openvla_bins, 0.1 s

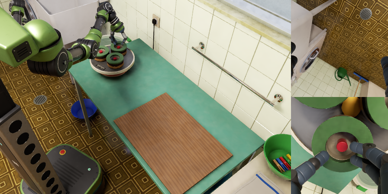R -177 -363 1688, 0 68 74, -96 -20 19, 31, tips 0 -25 145, 12 24 147, -12 24 146. L -905 -497 1866, -11 26 96, -55 79 -28, 126, tips 0 75 145, 12 -74 147, -12 -74 147. Base. Camera 1981, 0 -68 -73

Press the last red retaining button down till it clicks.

128 129 129 128 128 128 46 128 129 128 128 127 128 128 128 128 128 128 128 128 128 128 255 128 128 128 128 128 128 128 128 128 128 128 128
